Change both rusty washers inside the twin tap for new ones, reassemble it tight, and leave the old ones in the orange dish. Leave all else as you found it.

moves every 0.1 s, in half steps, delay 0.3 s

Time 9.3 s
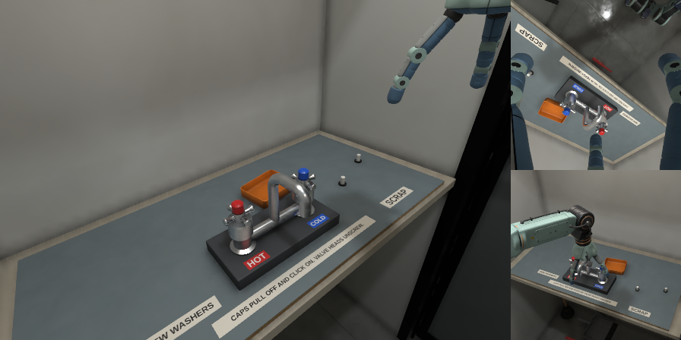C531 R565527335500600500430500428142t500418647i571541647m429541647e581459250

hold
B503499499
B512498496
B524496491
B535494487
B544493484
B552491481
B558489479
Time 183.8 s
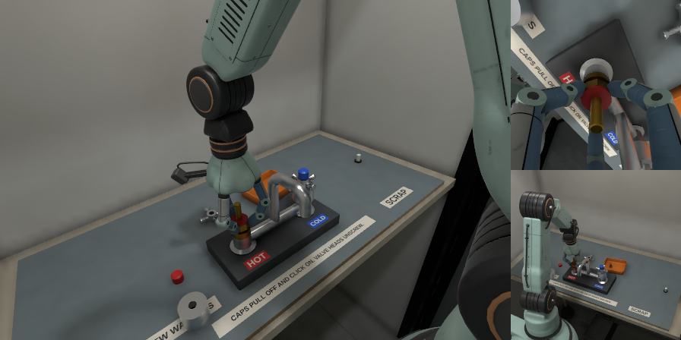C531 R486585349500600500531500595028t500479645i519512646m481511646e530460308

R500498500500396500500t500530482i466477472m537480471
R500498500500396500500
R498498499500398500500
R498498499500396500500
R500498500500396500500
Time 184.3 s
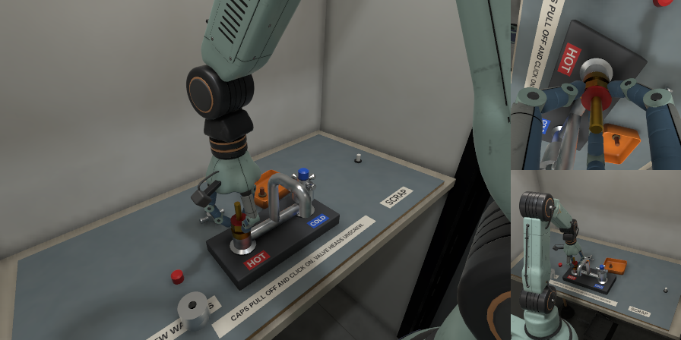C531 R486585349500600500439500579027t500479645i518512645m481511646e530460308

R500498500500398500500
R500498497500396500500
R500498497500398500500
R501498498500396500500
R501498498500396500500i467476473m536479471
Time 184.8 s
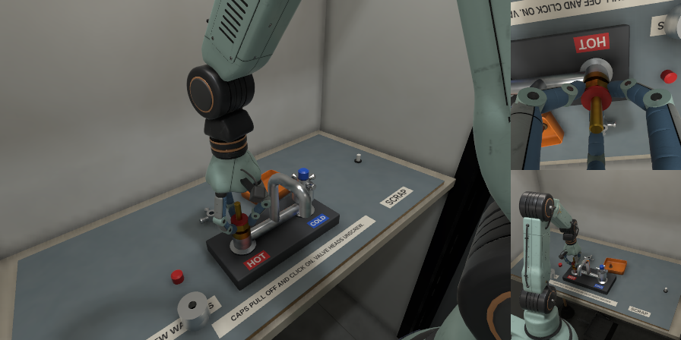C531 R486585349500600500400500494027t500479645i518512645m481511646e530460308

R501498498500396500500
R501496498500398500500
R501496498501398498500
R501496498501396498500
R501496498500396500500
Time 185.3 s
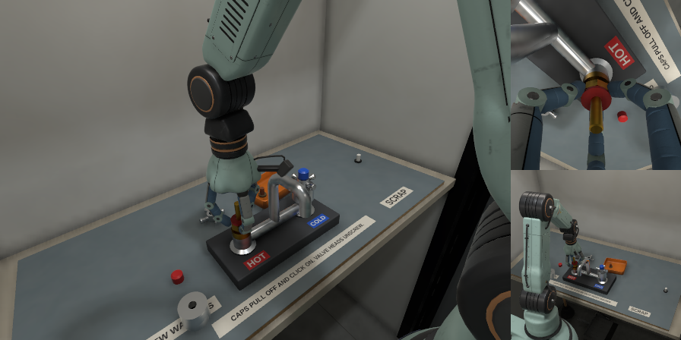C531 R486585349499600500449500414027t500479645i518512645m481511646e531460308

R503494500500396500500
R502494501500402500500
R500498500500440500500
hold
Rt500528483i469477475m532479474
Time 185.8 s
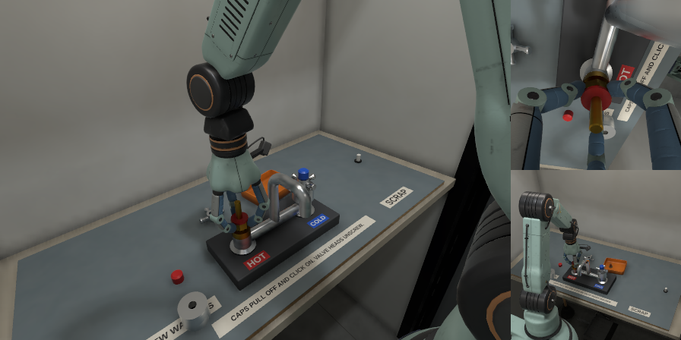C531 R486584349500600500542500409027t500479645i519511645m482512645e531460307

R500500500500500500500t500522488i475480482m526482481
Rt500521489i477481484m525483483
Ri476482484m525484484
R500496500
R500482500
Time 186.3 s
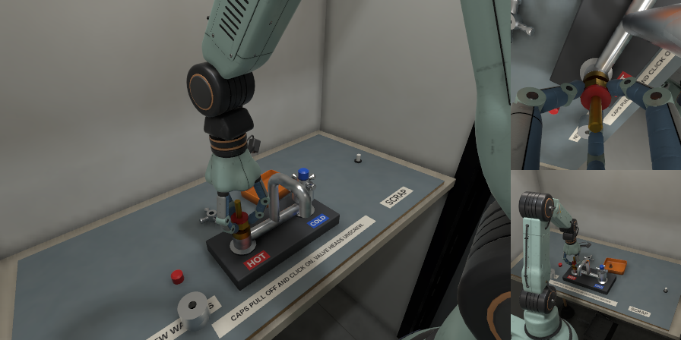C531 R486584349500600500558500418027t500478646i520510645m482510645e531460307

R500468500500502500500
R493462502500518500500
R482464506500536500500t500524487i474482482m526483482
R471486507500554500500t500527485i470480478m530482478
R463508510500570500500t500530482i467479474m533480474
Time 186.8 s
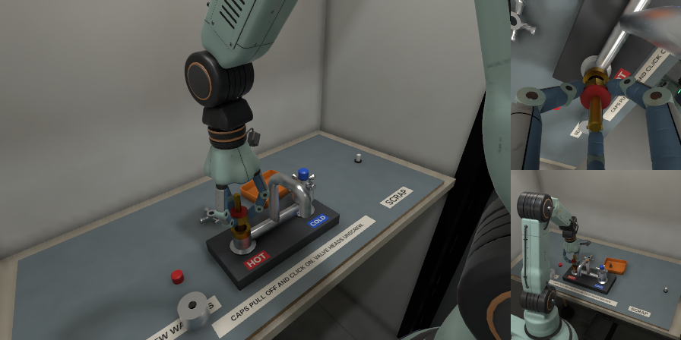C531 R486580349500600500556500417028t500478646i520510646m482510645e533459306

R453524512500590500500t500531481i466478472m534479472
R446528514500604500500
R442532516500612500500m533479473
R442532516499616502500
R440532515499618502500
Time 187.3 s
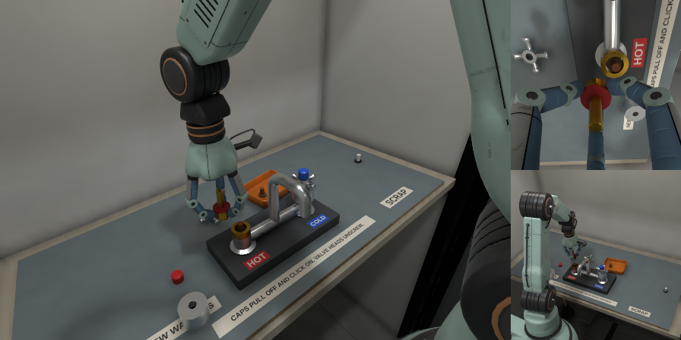C531 R476580351500600500493500400027t500478645i520510645m482510645e528461308

R443532515500614500500
R442532516502616501500
R442532516502614501500
R447530513500602500500
R457532511500590500500
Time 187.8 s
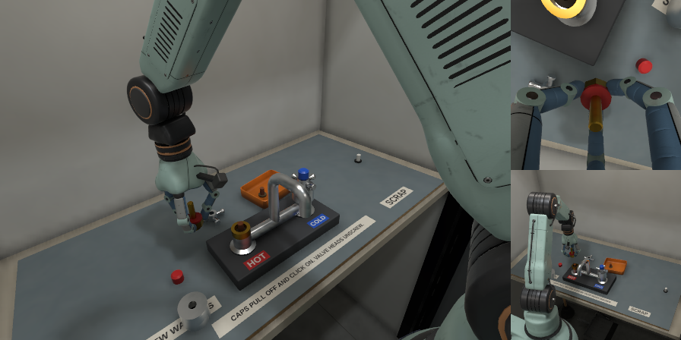C531 R460589356501600500409501460027t500478645i520510645m482510645e515469316

R469546508502566501500
R480556504500540503500
R490546502500518503500
R499526502
R501510498500500500500
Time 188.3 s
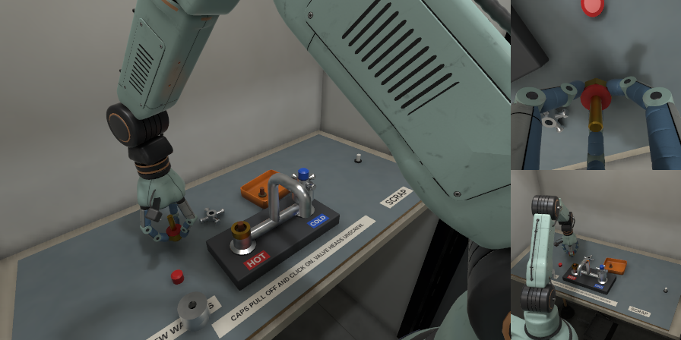C531 R448600359501600500407501537027t500478645i520510645m482510645e503479322

R501502498
hold
Rm533478473
hold
hold
Rt500516492i481487489m518488489
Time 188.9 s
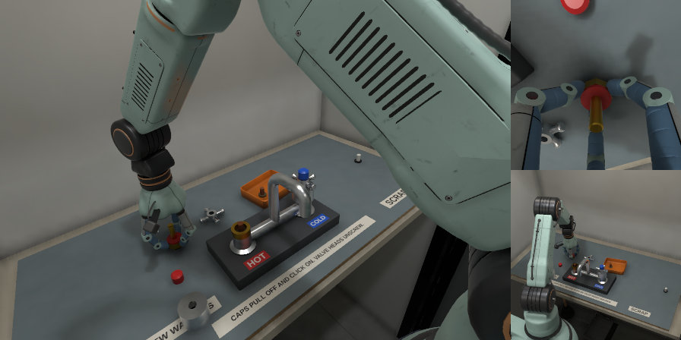C531 R447605359500600500409500542027t500478645i520510645m482510645e500483324

R501498498t500501500i499500500m501500500
Rt500498500i502501500m499501500
R501494498t500496500i503502500m497502500
R500484500t500494500i505503500m495503500
R500472500t500493500i505503500m493504500
R500460500t500496501m495503501
R500452500
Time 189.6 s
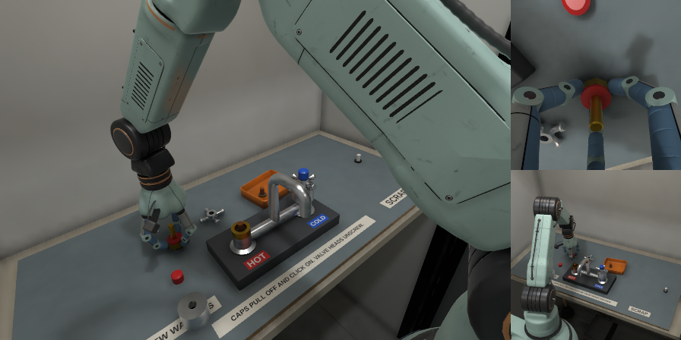C531 R447604359500600500409500542033t500475646i522512646m480512646e500482324

R500450500
R503450500
R513450498
R526452494i500501501
R544464488
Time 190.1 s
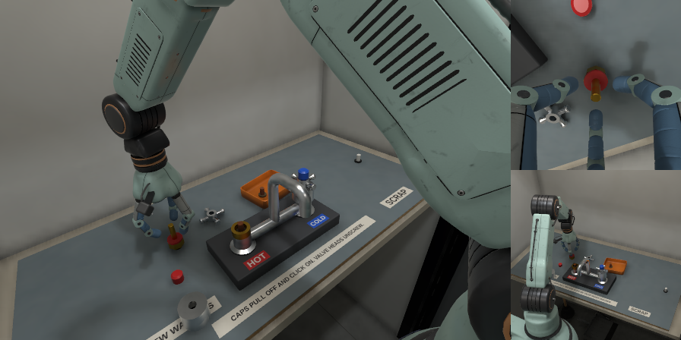C531 R447593359500600500409500542046t500469647i527515646m473515646e505477321

R558476484
R579482481
R596482477
R596482474
R589484476
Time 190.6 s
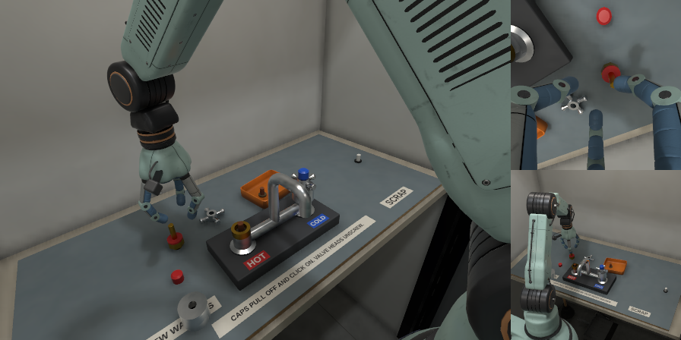C531 R456582357500600500409500542046t500469647i527516647m473516646e514469316

R574494481
R557504485
R537516490
R521524494
R508518499
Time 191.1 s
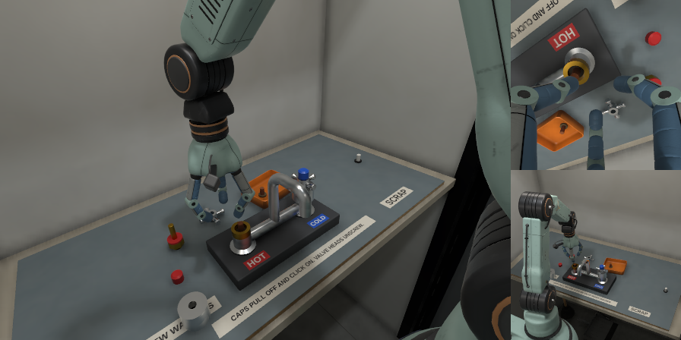C531 R480578350499600500409499542046t500469647i527516647m473516646e531460307

hold
hold
hold
hold
R500504497t500505500i495497500m504498500
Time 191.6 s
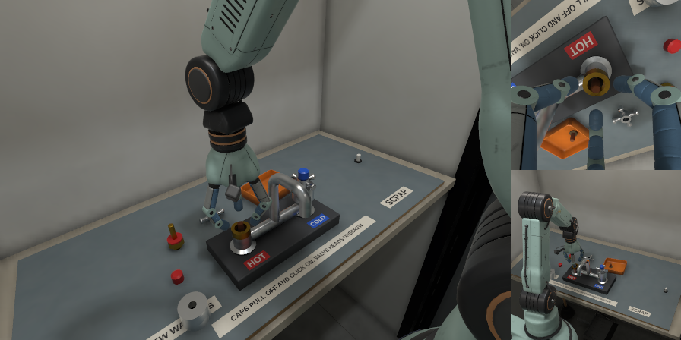C531 R486582349500600500409500542046t500469647i527516647m473516646e532459306

R500510497
R501512498t500505500i495497500m504498500
R500512500t500505500i495497500m504497500
R500508500t500505500i495497500m504497500
R500506500t500505500i495497500m504497500
R500504500t500505500i495497499m504498500
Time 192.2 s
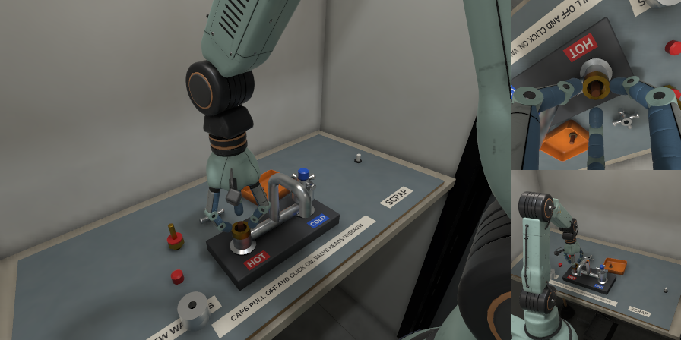C531 R486584348500600500409500542036t500475647i522513647m477513646e531460307

Rt500505500i495497499m504498500
R500502500t500505500i495497500m504498500
R500504500t500505500i496498500m504498500
R500504500t500505500i496498500m504498500
Rt500505500i495497500m504497500
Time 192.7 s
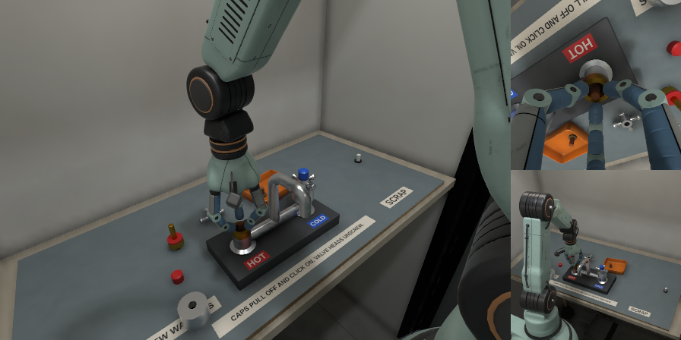C531 R486585348500600500409500542020t500483647i515509646m483510647e530460308

Rt500505500m504497500
Rt500503500i495497500m505497500
Rt500504497i494497496m506497496
Rt500509494i488493492m512494492
R500502500t500513492i484491488m517491489
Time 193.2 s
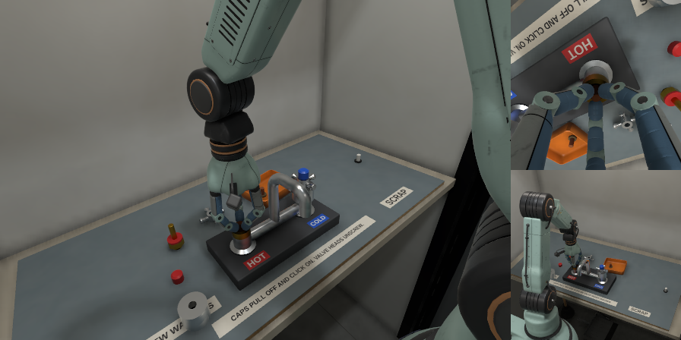C531 R486586348500600500409500542009t500489647i510506647m487507647e530460308

Rm516491490
R500498500i485492490
R500484500
R502466501t500511494
R504444508
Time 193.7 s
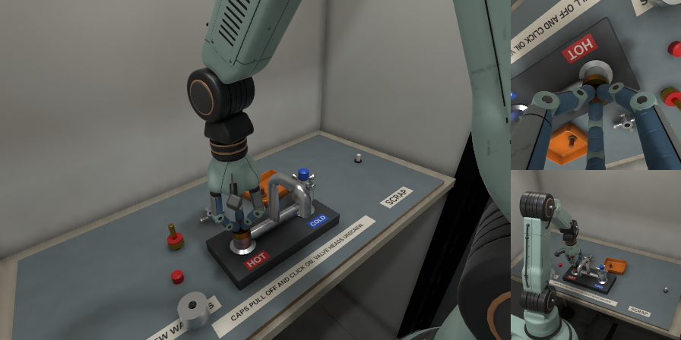C531 R486586348500600500409500542006t500490646i509505646m488506646e530460308

R505426515
R509418529
R514418546
R519436564
R523460578
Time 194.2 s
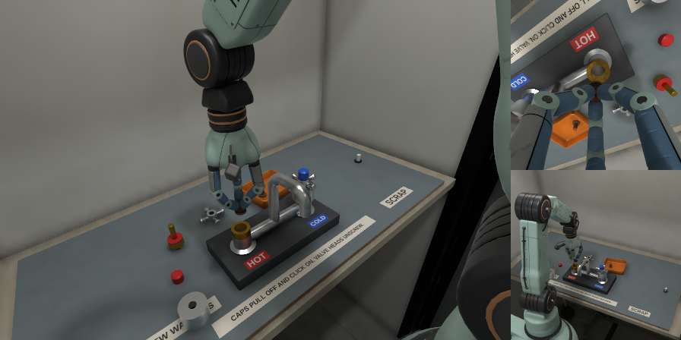C531 R487572351500600500409500542006t500490646i509505646m488506646e536458303

R527494589
R531526597
R531556597
R530576594
R529584590
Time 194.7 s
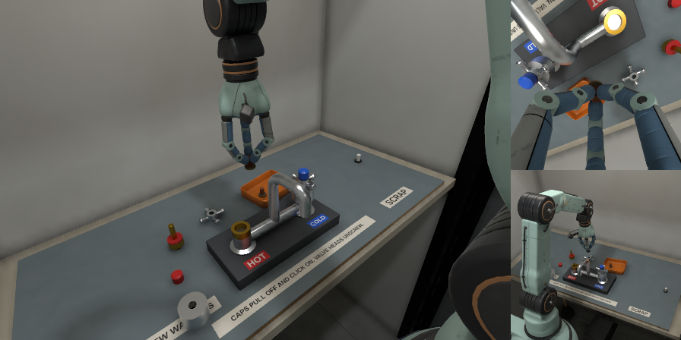C531 R493562371500600499409500542006t500490646i509505646m488506646e537458306

R529588590
R527586586
R526580580i485493491
R519558558
R512540539
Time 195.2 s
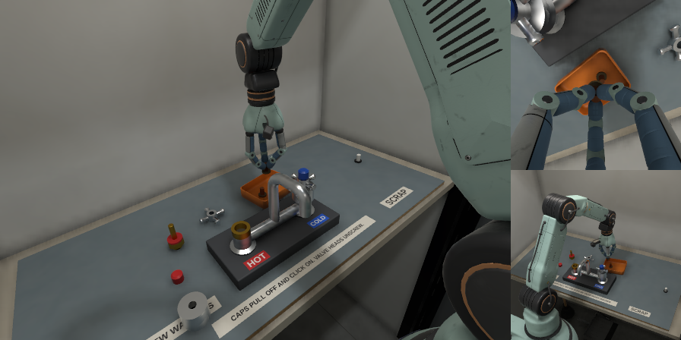C531 R501582396500600499409501542006t500490646i509505646m488506646e530469328

R506520518
hold
hold
hold
hold
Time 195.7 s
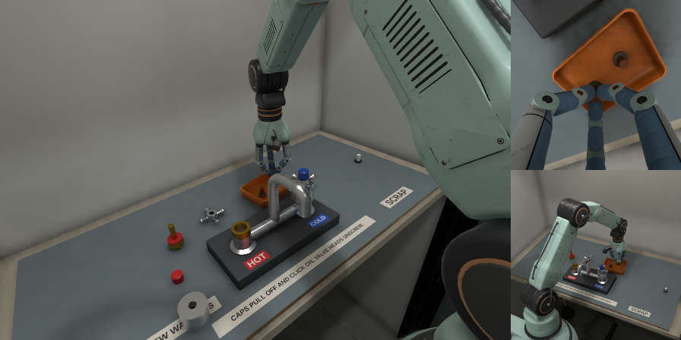C531 R505594408500600499409500542006t500490646i509505646m488506646e529480342

R499512502
R500524500
R500534500
R500536500
R500528500
R498516499
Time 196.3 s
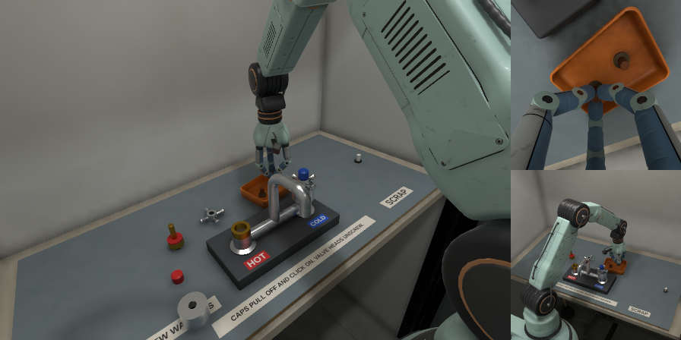C531 R505596408500600500409500542006t500490646i509505646m488506646e528481343

R498508499
R500504500
hold
hold
R500502500t500506498i492497496m508496496
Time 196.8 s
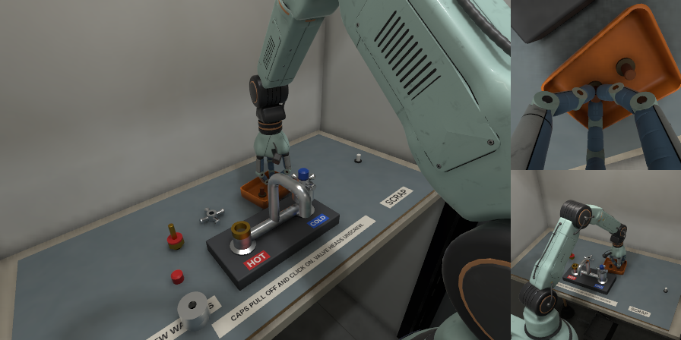C531 R505602408500600500409500542006t500490646i509505646m488506646e527483345

R500498500t500501500i499500500m501500500
R500498500t500498500i502501500m498501500
R500496500t500496500i503502500m497502500
R500484500t500489500i510506500m491505500
R502470501t500484500i514508500m487508500
R510458503t500488500i511506500m492505500
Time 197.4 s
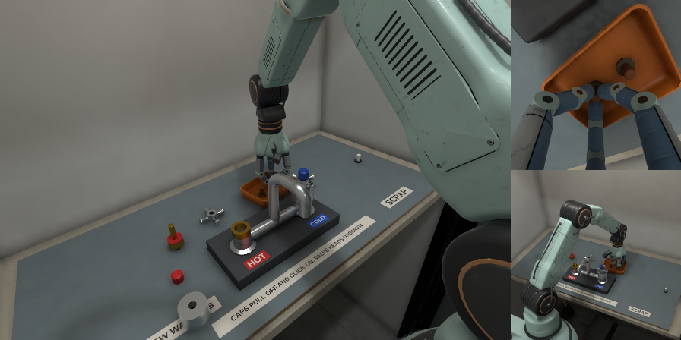C531 R505602408500600500409500542009t500489646i510506647m487507647e527483345

R519456508
R535470517
R551490523
R572502532
R588508538
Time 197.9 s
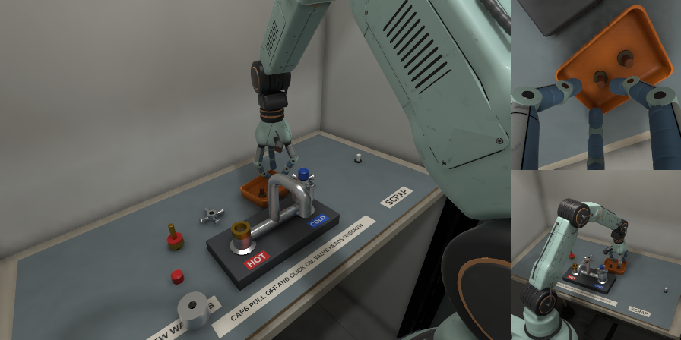C531 R507593408500600500409500542038t500473646i523513646m476514646e529479342

R600510543
R607512547
R609512548
R609512548
R609512548
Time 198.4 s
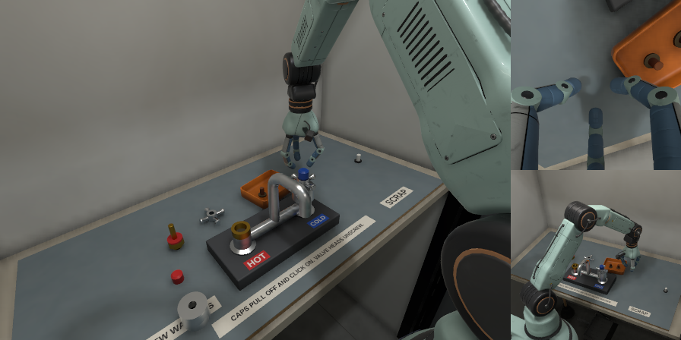C531 R528593417500600500409500542039t500473646i524513646m476514646e538481347

R606512548
R605512547
R596512542
R571508531
R543504518
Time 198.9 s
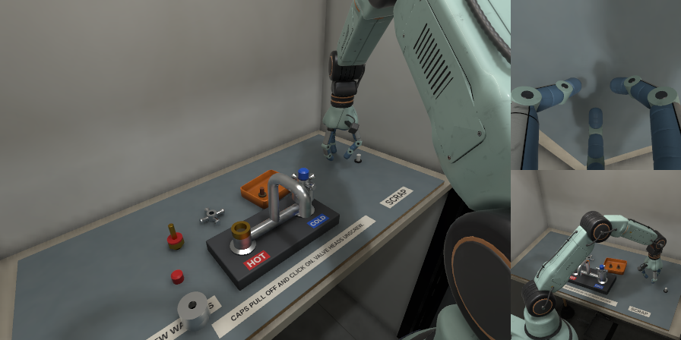C531 R558597431500600499409500542039t500473646i524513646m476514646e552490356

R519502508
R506500502
hold
hold
hold
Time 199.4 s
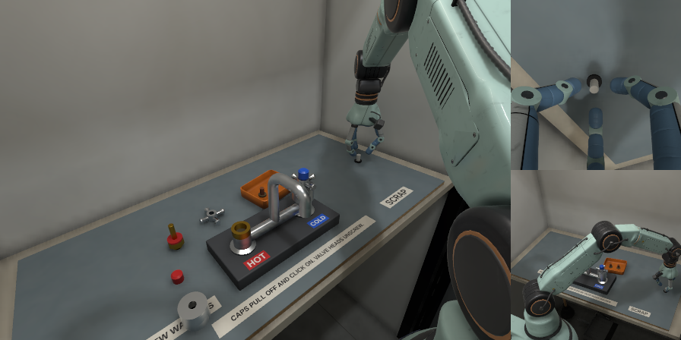C531 R575599438500600500409500542039t500473646i524513646m476514646e560497361

R500510500t500505500i496498500m504498500
R502520501
R502522501t500505500m504498500
R502520501t500505500i496498500m504498500
Rt500504500i496498500m504498500
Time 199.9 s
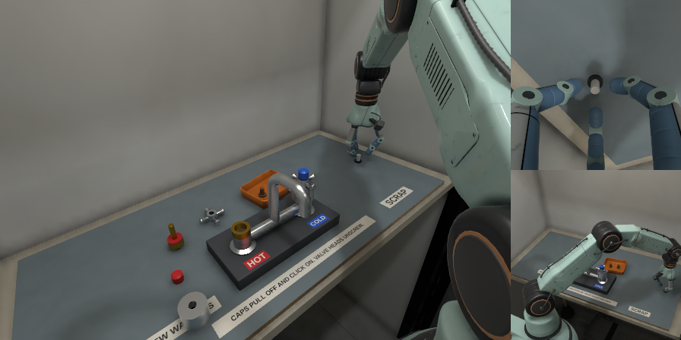C531 R575600438500600500409500542035t500475646i522512646m478513646e560498361

R500504500t500505500i496498500m504498500
R500500500t500505500i496498500m504498500
Rt500505500i496498500m504498500
Rt500505500i496498500m504498500
Rt500505500i496498500m504497500
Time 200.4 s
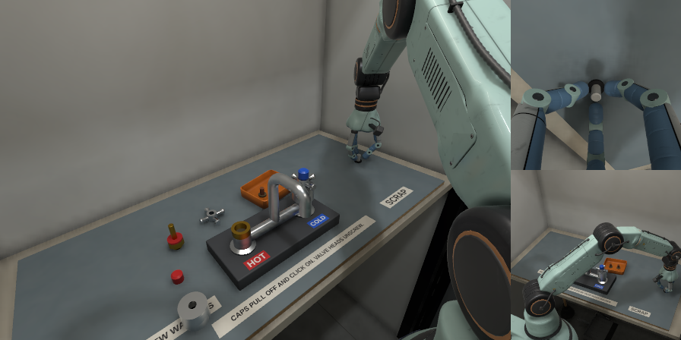C531 R575603438500600500409500542021t500483646i517510646m483510646e561500363

Rt500505500i496498500m504497500
Rt500505500i496498500m504497500
Rt500501499i499499499m501499499
Rt500505497i493496496m507496496
Rt500510494i487492492m513493492
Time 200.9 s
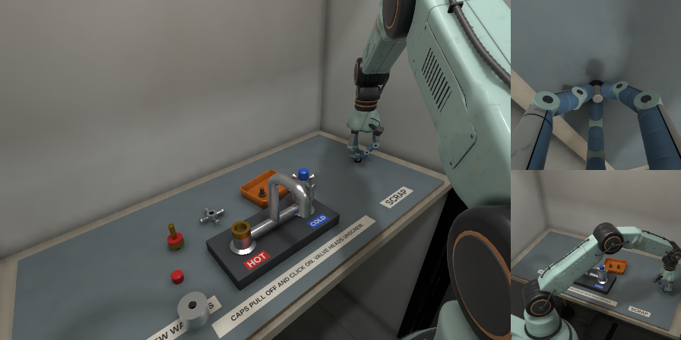C531 R575603438500600500409500542009t500489647i512507647m488507647e561500363

Rt500513493i484490490m516491490
hold
hold
R500498500
R500484500
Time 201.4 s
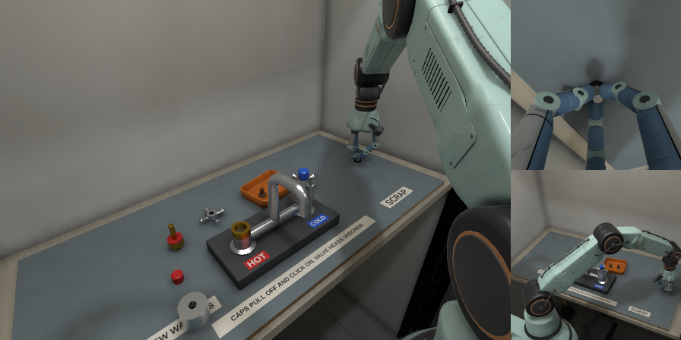C531 R575603438500600500409500542006t500491646i511506646m490506646e561500363

R497466497
R486454486
R471448473
R457452458
R447460445
R434460433
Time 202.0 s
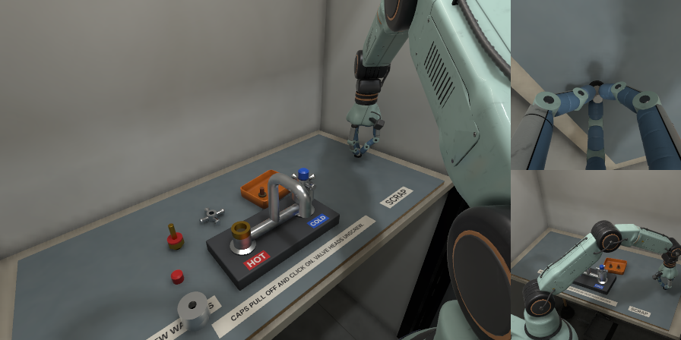C531 R574597437500600500409500542006t500491646i511506646m490506646e560495360

R424456422
R418452417
R418452417
R418452420
R418454420
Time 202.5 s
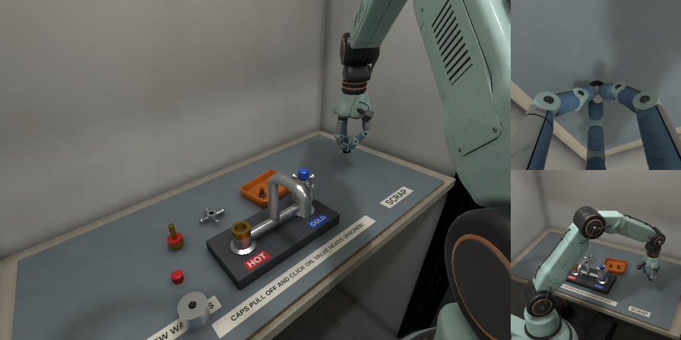C531 R558585421500600501409500542006t500491646i511506646m490506646e551478346

R420454419
R420454419
R420452419
R418452420
R417452419
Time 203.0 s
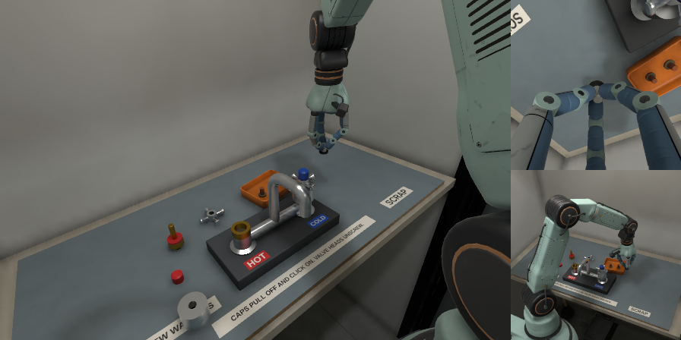C531 R536572399501600501409500542006t500491646i511506646m490506646e543464324

R417454419
R415458417
R417468419
R418486420
R424504425
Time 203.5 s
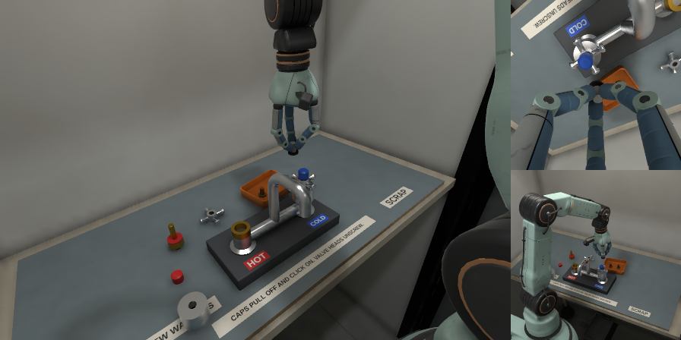C531 R514559376501600501409500542006t500491646i511506646m490506646e542457304

R438522440
R454536455
R463552466
R472562474
R478578479
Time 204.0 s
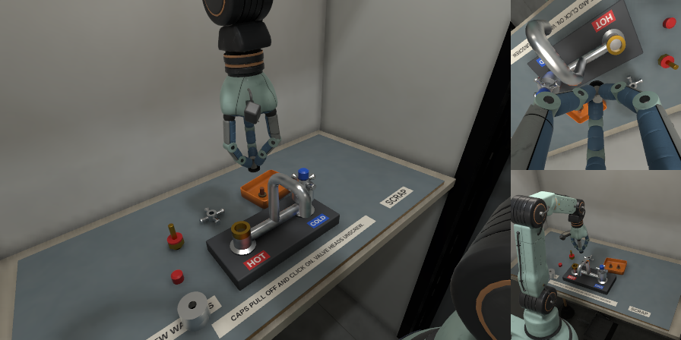C531 R494557356501600501409501542006t500491646i511506646m490506646e543455297

R485584484
R489568491
R495548496
R500524500
hold
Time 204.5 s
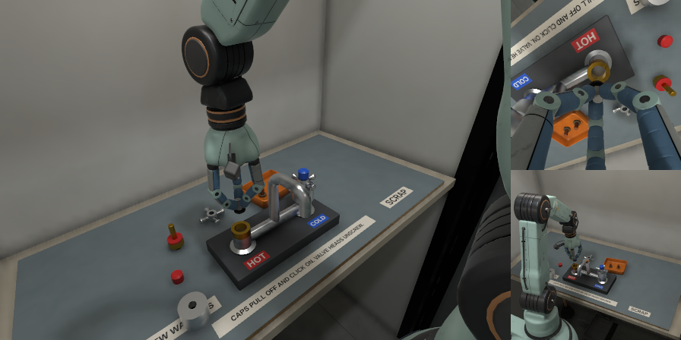C531 R486576349501600500409501542006t500491646i511506646m490506646e535458303

hold
R500500500
hold
hold
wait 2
R503502500
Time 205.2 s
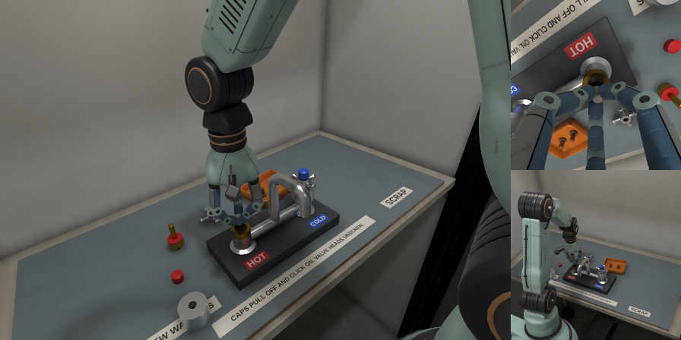C531 R486582349500600500409500542006t500491646i511506646m490506646e532459306

R503506500
R500508500
R500510500
R500510500
R500510500
R500510500
R500508500
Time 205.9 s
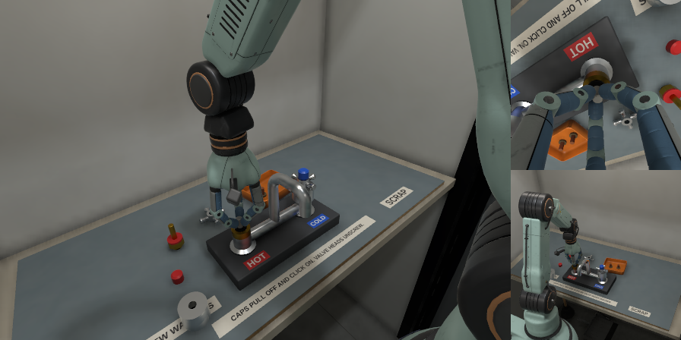C531 R486584349500600500409500542006t500491646i511506646m490506646e531460307

R500508500
R501508498
hold
R500500500
hold
